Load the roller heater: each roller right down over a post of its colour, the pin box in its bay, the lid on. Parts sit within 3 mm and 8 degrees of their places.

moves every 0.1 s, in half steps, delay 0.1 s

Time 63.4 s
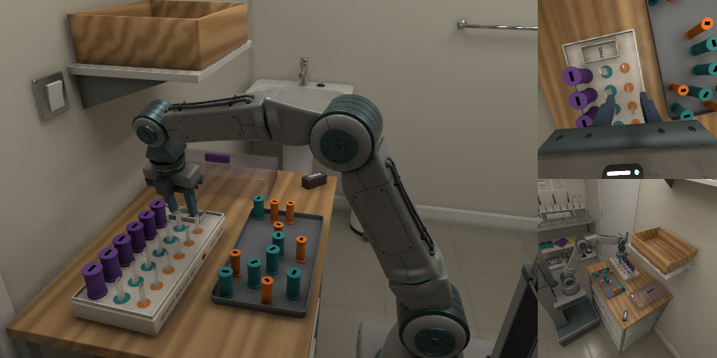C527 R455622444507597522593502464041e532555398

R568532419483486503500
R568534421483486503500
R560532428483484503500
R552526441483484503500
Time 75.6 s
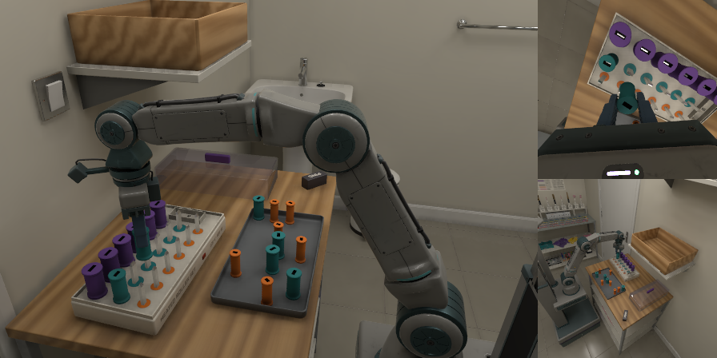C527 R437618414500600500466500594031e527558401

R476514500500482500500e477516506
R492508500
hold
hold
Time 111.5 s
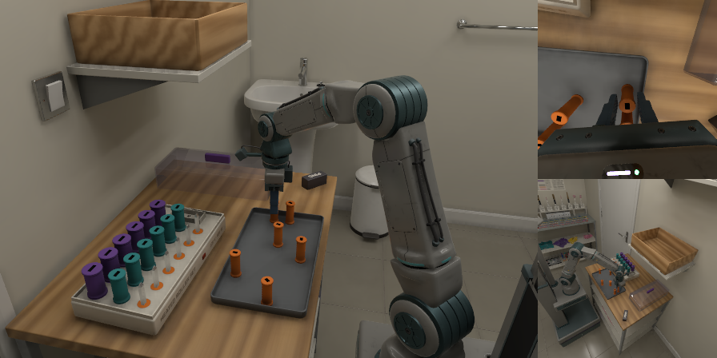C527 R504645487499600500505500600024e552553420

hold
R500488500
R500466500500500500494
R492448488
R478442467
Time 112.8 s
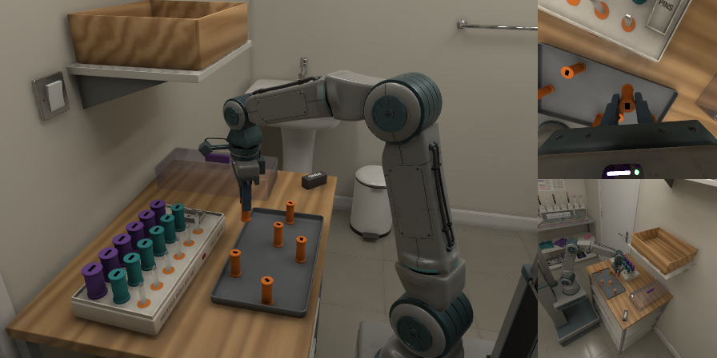C527 R484627459499600500473499596024e552548407

R443486422500464500500
R443484422500464500500
R443484422498462500500
R441484422498462500500
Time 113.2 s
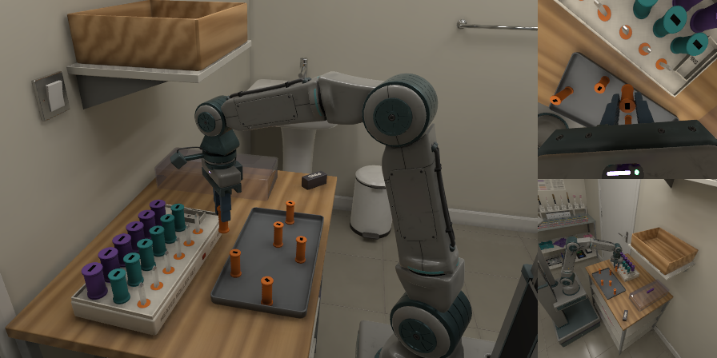C527 R473624444500600501451499587024e551549404

R441484422500464502500
R443486422500464502500
R443486422500464500500
R441484422500464500500
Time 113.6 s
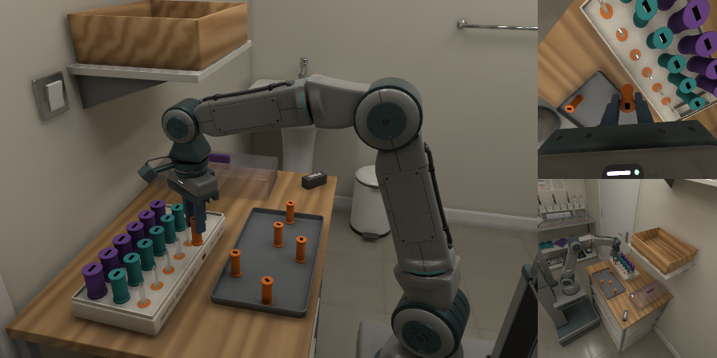C527 R461621427499600500429499571024e545550403

R441486422500464500500
R443488422500464500500
R447494427500464500500
R453500434498464502500
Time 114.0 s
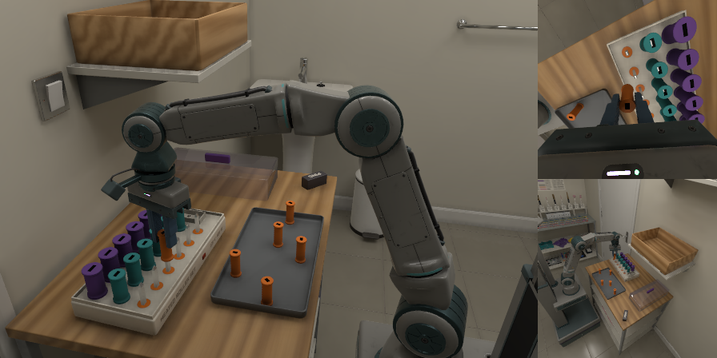C527 R449618411500600500413500550024e537553402

R465508451498466502500
R477514469500472502500
R487514483500482500500
R497508493500492500500
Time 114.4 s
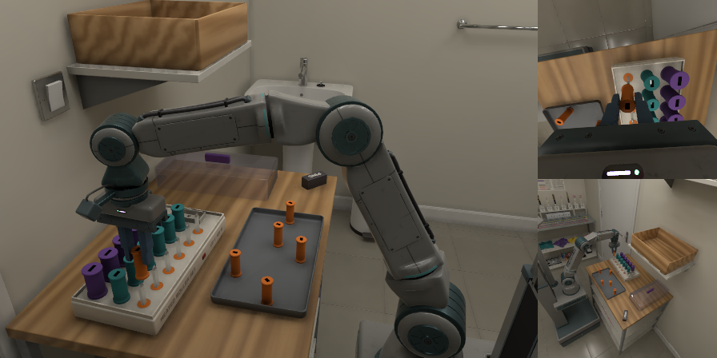C527 R441619400499600500404499527024e530556402

hold
hold
hold
R500504502500502500500
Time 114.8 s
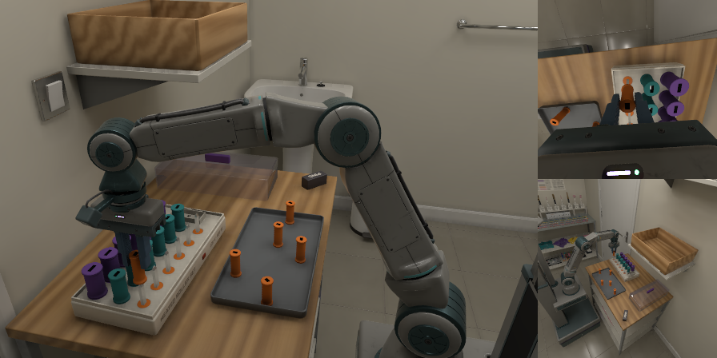C527 R441620399499600500403499524024e529556402

R500506502500504500500
R500514500
R500522500
R500532500
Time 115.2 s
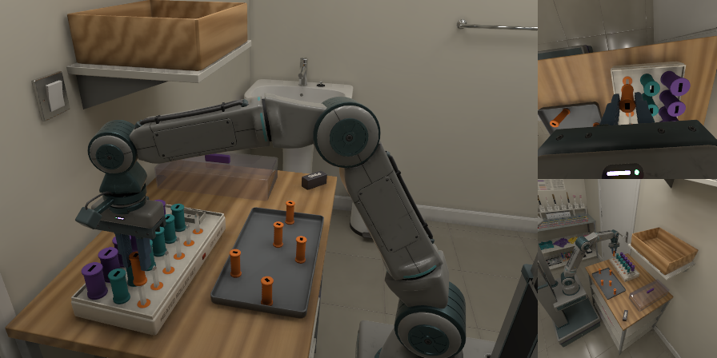C527 R441622399499600500403499526024e529556402

R500538500
R500540500e494506511
R500540500
R500532500
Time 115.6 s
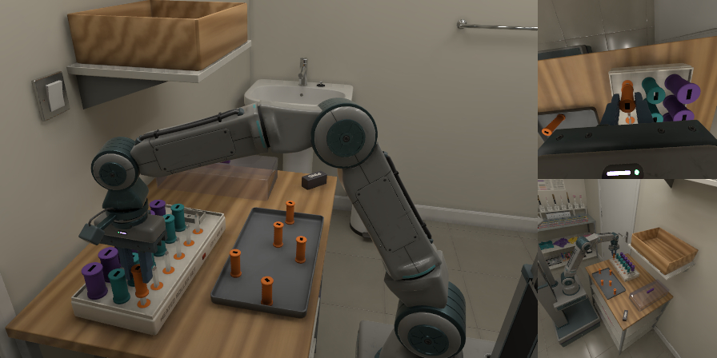C527 R441629399499600500403500526024e528557403

R500522500
R500510500
hold
hold
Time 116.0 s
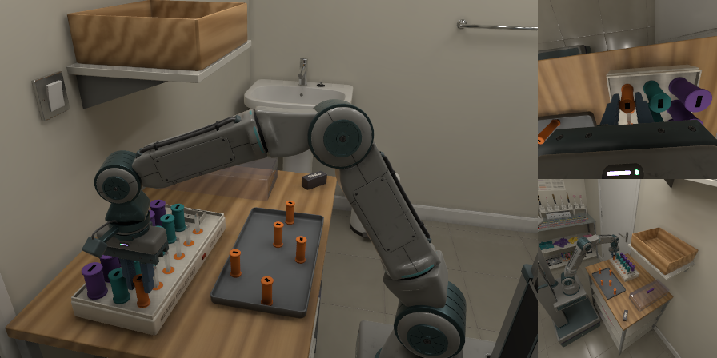C527 R441634399499600500403499526024e527558404

R500500500500500500510
R500498500500500500509
R500478500
R502454500
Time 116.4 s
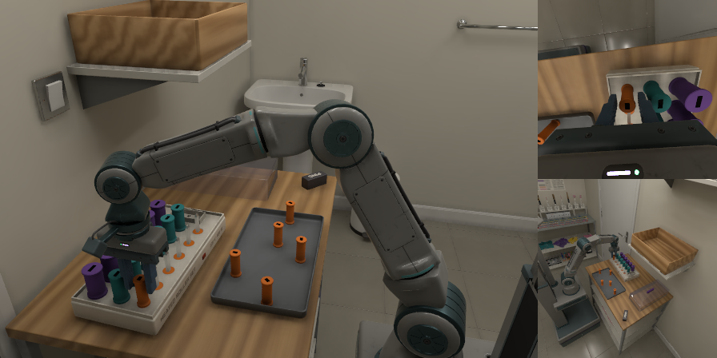C527 R441634399499600500403499526033e527558404

R506430501
R516422501
R546442503
R579474505
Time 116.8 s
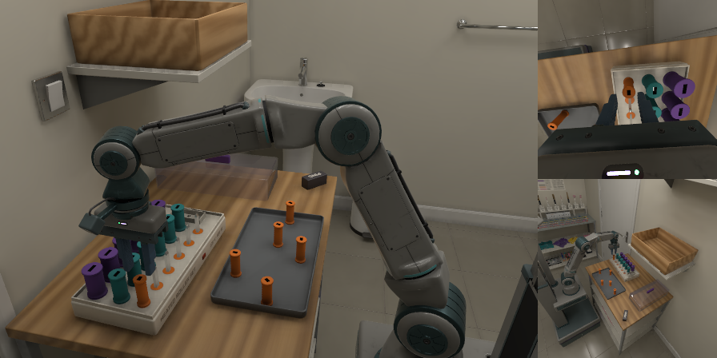C527 R443620399499600500403499526033e534554402

R594500508
R594516508
R594526509
R593530511
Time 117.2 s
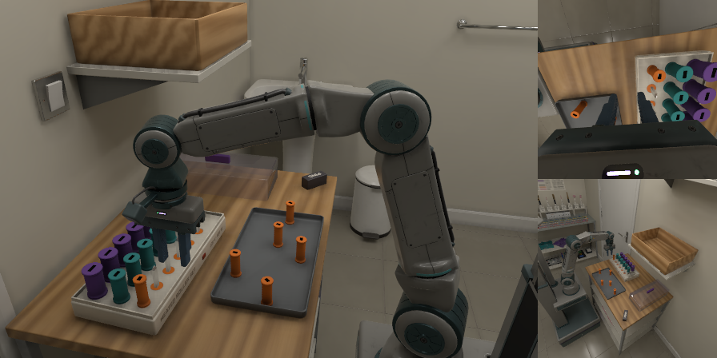C527 R460620400499600500403499526033e548548398

R593530513
R590530517
R590532519
R588532521
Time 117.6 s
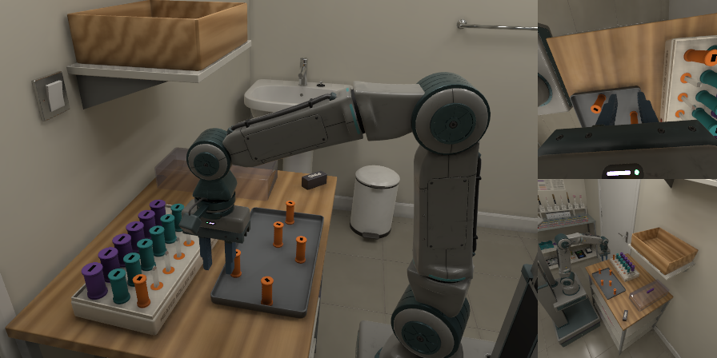C527 R479626403499600500403499526033e564545390

R579530523
R565526524
R545522521
R528516515
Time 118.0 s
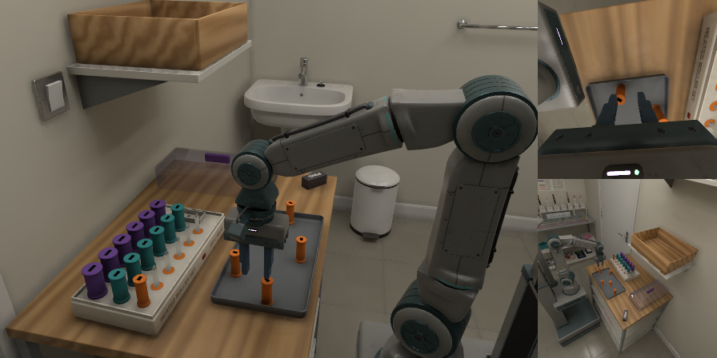C527 R496633408499600500403499526033e575544382

R515508509
hold
R500500500
hold
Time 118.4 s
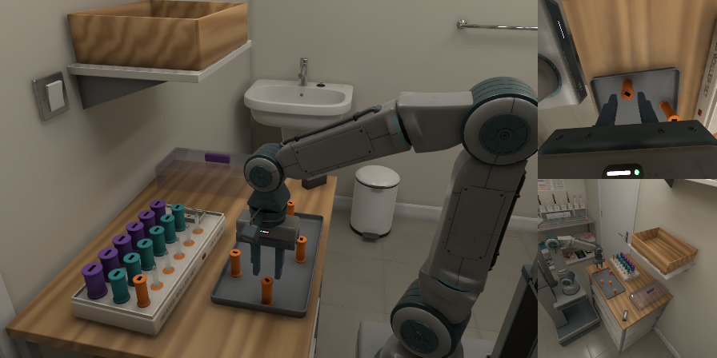C527 R500635410499600500403499526033e577544381

R500502500
R500512500
R500524498500502500500
R498534500
R500540500
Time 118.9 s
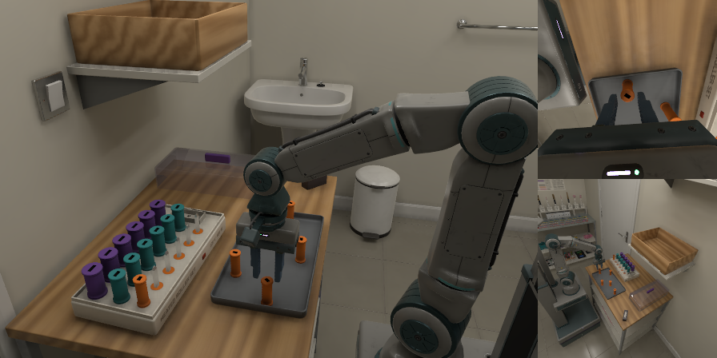C527 R500638410499600500403499526033e576544382

R500534500
R500520500
R500508500
hold
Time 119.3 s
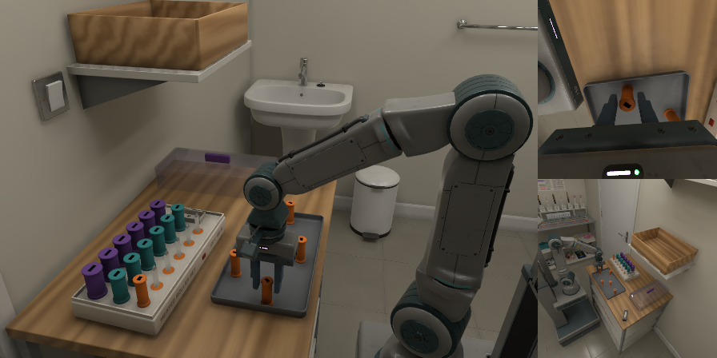C527 R500644410499600500404499526033e573544384

hold
R500500500500500500487
hold
hold
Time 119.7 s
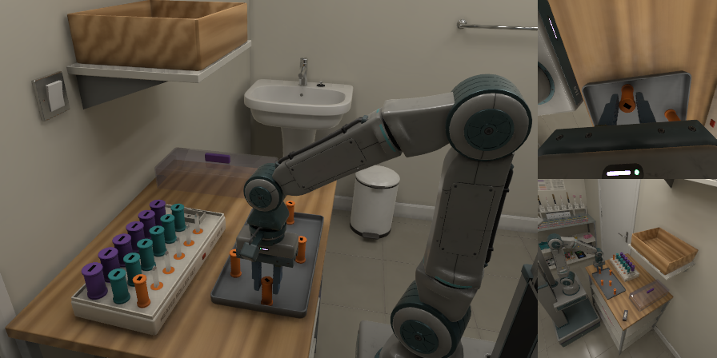C527 R500645410499600500404499526024e573544384

hold
R500488500
R500466500500500500494
R487446502
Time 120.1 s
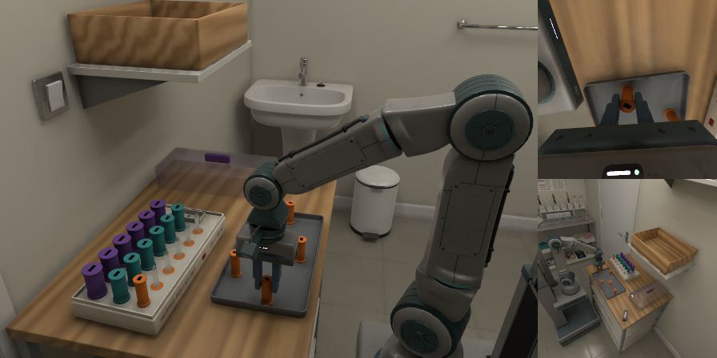C527 R500643410499600500404499526024e573544384

R465438504
R442444505500506498500
R429456507500516498500
R425466508500526500500
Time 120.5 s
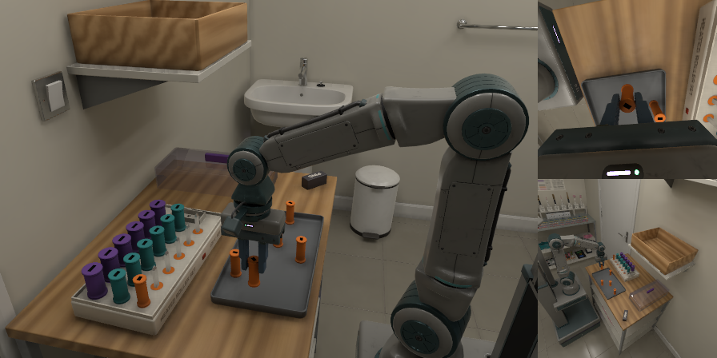C527 R491631411500600500404500529024e572544385

R423472508500534502500
R422474506500538502500
R420476505500538500500
R420476505500538500500
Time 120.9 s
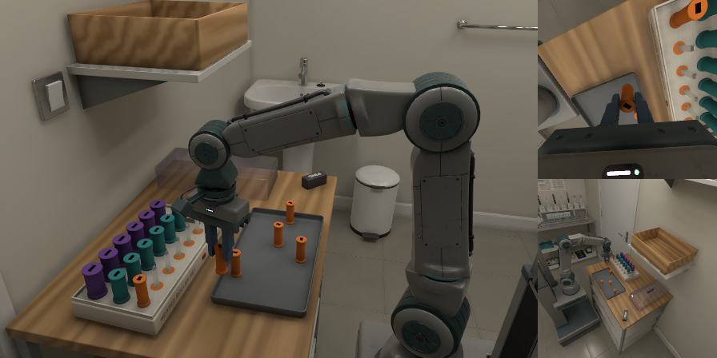C527 R475625412500600500415500552024e560545393

R420476503500540500500
R422478502500540502500
R421482499500538502500
R425486498500538500500
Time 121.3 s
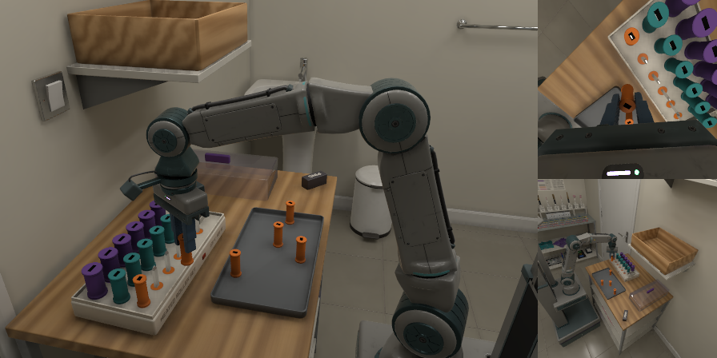C527 R458620413500600500433500574024e546549400

R432492495500538500500
R449502492502536500500
R469510492502530502500
R485512495500520502500e486508508
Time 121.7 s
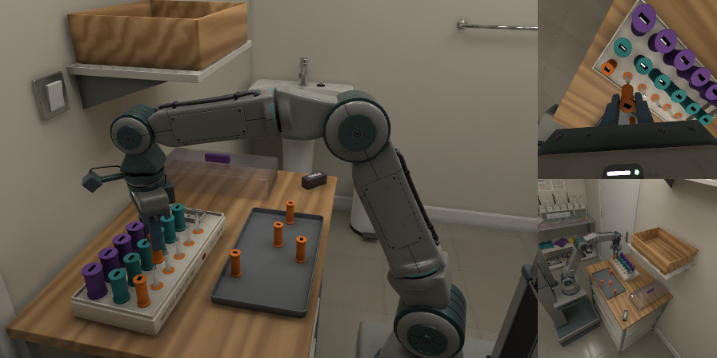C527 R445619411500600500457500590024e533555402

hold
hold
hold
R500502498500500500500
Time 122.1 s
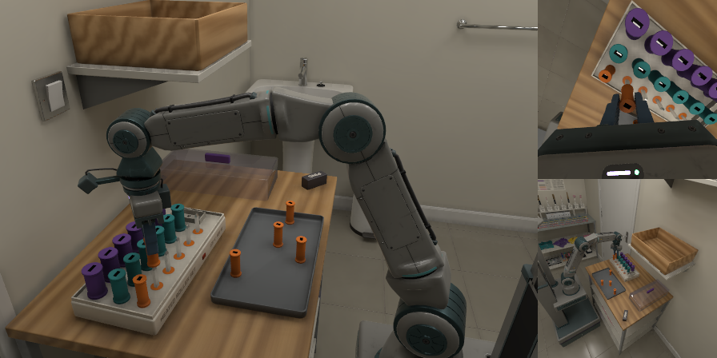C527 R444620411499600500461500592024e532555404

R498508500
R498514500
R500522500
R502530500
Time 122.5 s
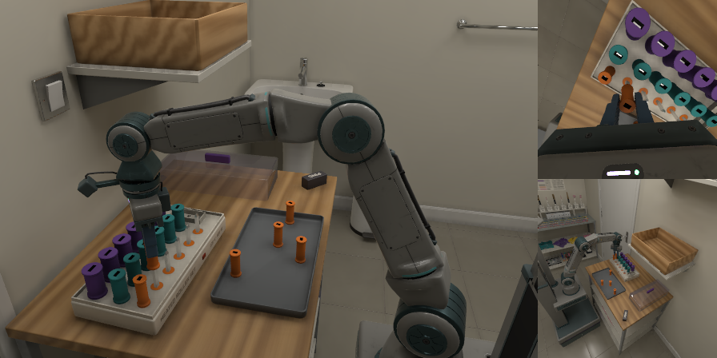C527 R444622411499600500461500592024e532556404

R500538500
R500542500
R500540500
R500532500
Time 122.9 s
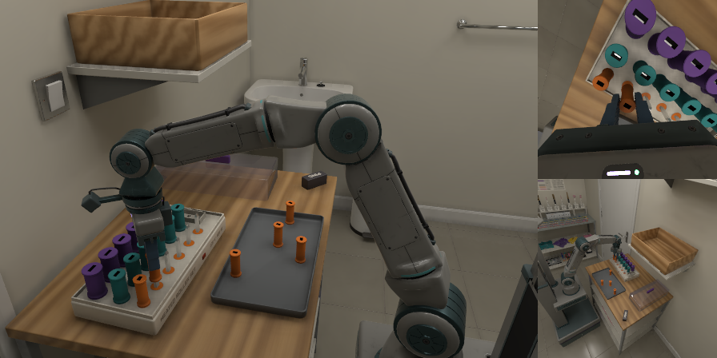C527 R444630411499600500461500592024e531556404

R500522500
R500512498
hold
hold
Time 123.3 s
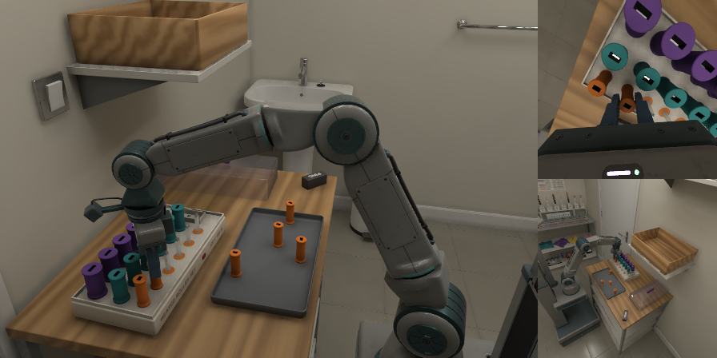C527 R444634411499600500461500592024e530557404

hold
R500500500500500500510
R500498500500500500509
R500478500
R502456502
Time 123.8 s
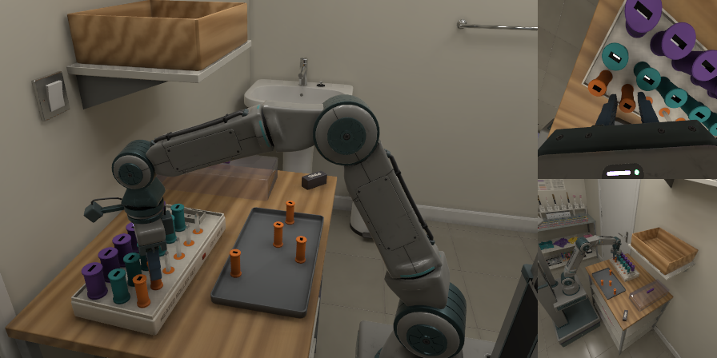C527 R444634411499600500461500592033e530557404

R514438511
R530434524
R553454543
R571482556
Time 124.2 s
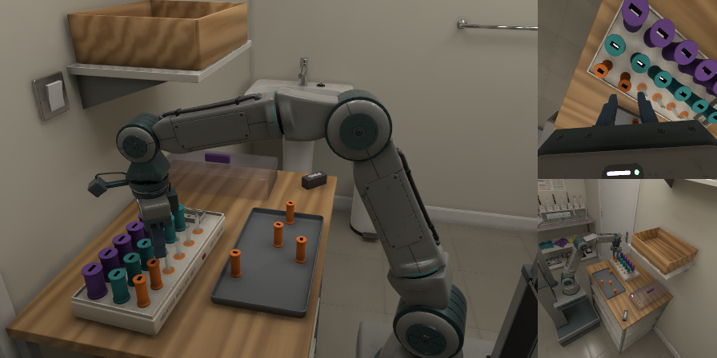C527 R448621414499600500461499592033e535554403

R582504562500502500500
R582512562
R580518562500502498500
R580520562
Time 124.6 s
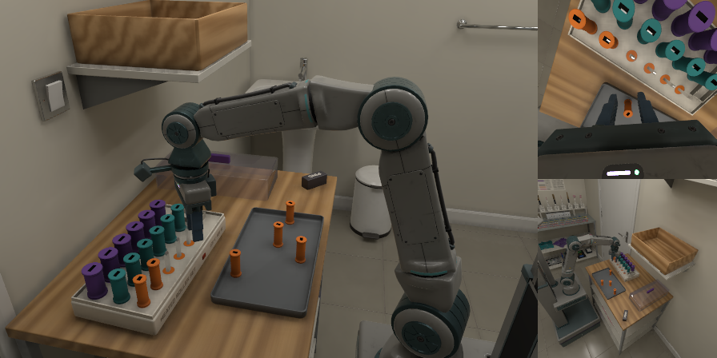C527 R465622427499600500461499592033e547549402

R580522562
R580520562500502500500
R580520564
R580522562
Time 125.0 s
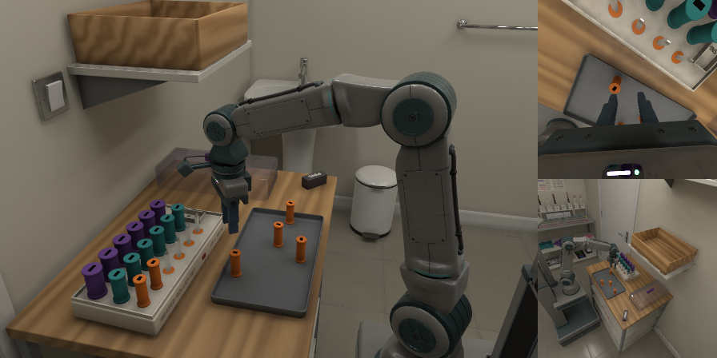C527 R482627440499600500463500593033e556547400

R578522561500502500500
R578522561
R571520554
R559520546
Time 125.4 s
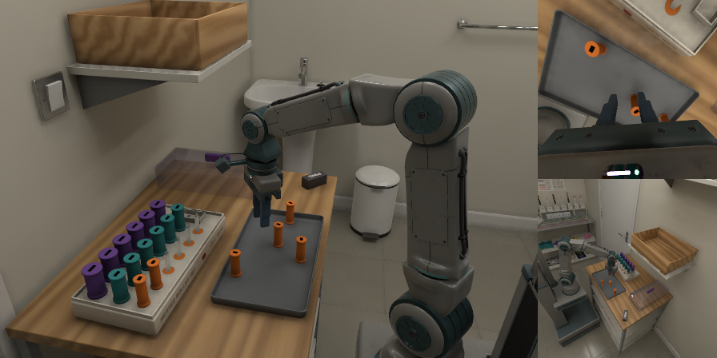C527 R498632454499600500463500593033e562546399

R543516532500502498500
R528514522
R514508511
hold
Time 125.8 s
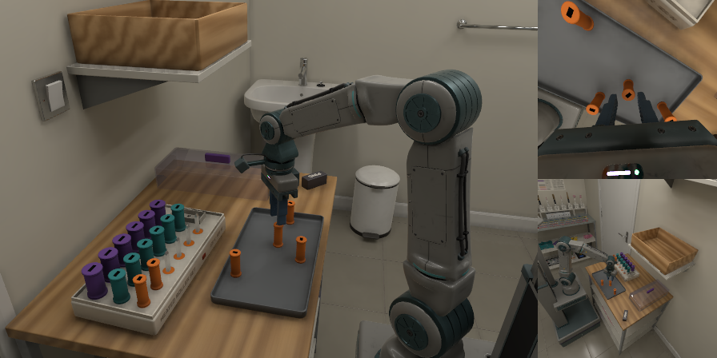C527 R506635460500600500464500593033e563546400

hold
hold
R500512500
R500524500
R500536502
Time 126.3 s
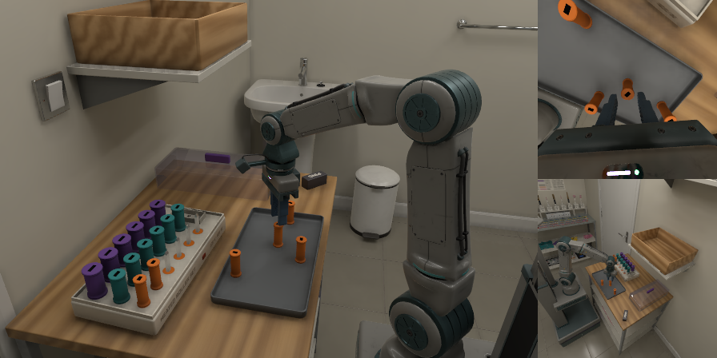C527 R507636460500600500464500593033e563546400

R500540500
R500532500
R500520500502500500500
hold
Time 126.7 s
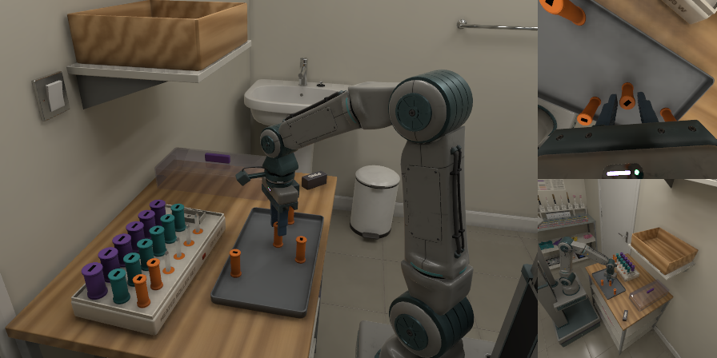C527 R506643460500600500464500593033e561546403

hold
R500500500
R500500500500500500487
hold
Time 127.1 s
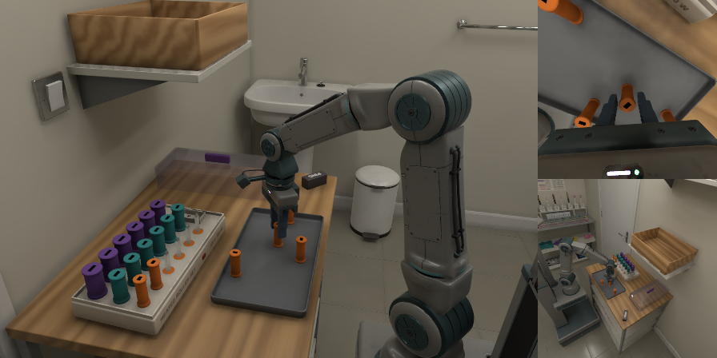C527 R506644460500600501464499593033e561546403

hold
hold
R500488500500500500494
R500466500
R489448492
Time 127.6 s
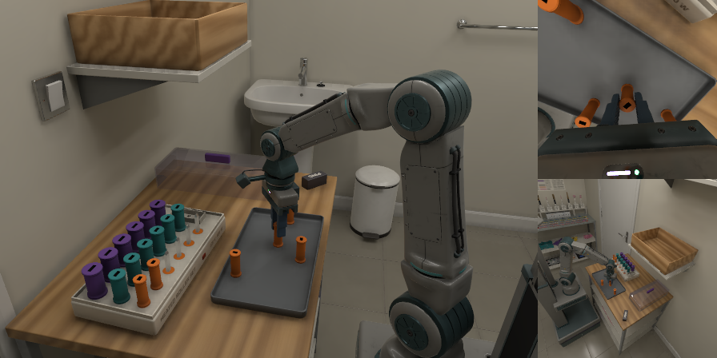C527 R506644460500600501464499593024e561546403

R467440480
R451446470500506500500
R445462467498516500500
R445474465498526500500
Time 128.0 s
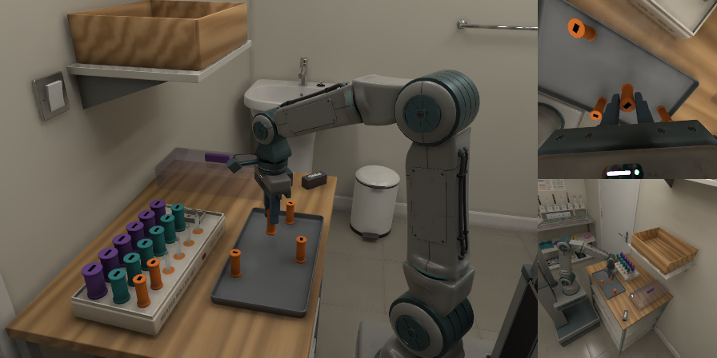C527 R501632457499600501466499594024e562546399

R443480465500534500500
R443480465500538500500
R443482465500538500500
R443484465500538502500
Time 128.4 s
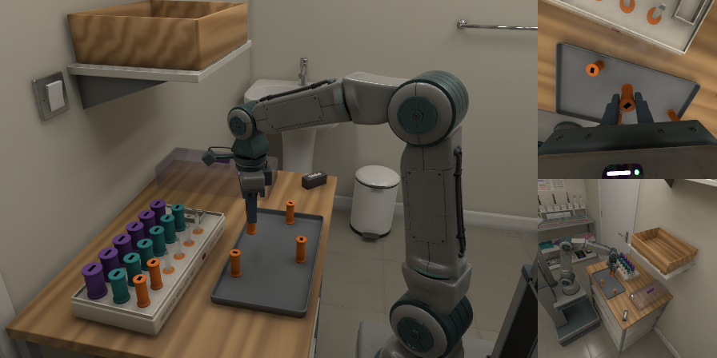C527 R489627449500600501488499599024e559546400

R443484465500538502500
R443484465500538500500
R442484465500538500500
R442482463500538500500
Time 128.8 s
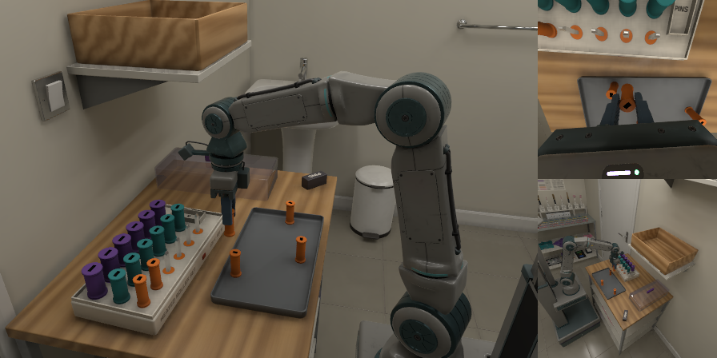C527 R477624442500600500516500599024e554547401

R443484465500538500500
R443486465500538500500
R443486465500538502500
R443486465500538502500
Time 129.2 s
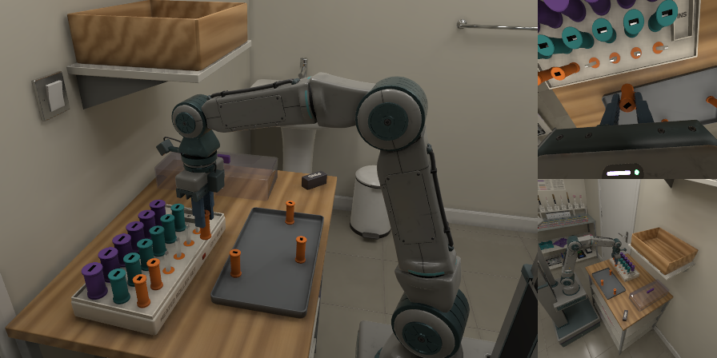C527 R465620434500600500543500590024e547550403

R442488465500538500500
R445494467500538500500
R451500470500538500500
R466506477500536502500
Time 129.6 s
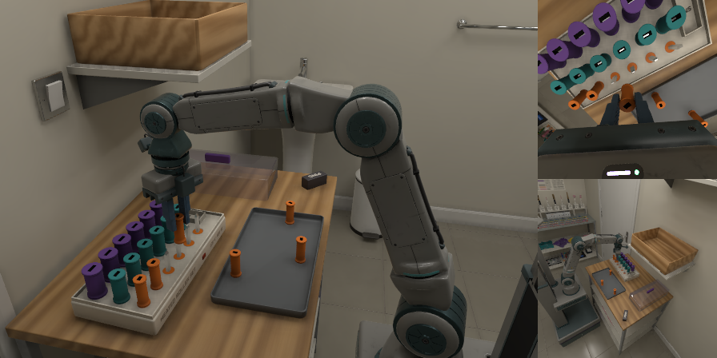C527 R452618426500600500569500573024e536554403

R478512486500530502500e483508505
R489510494500518500500
R496506499498508500500
hold
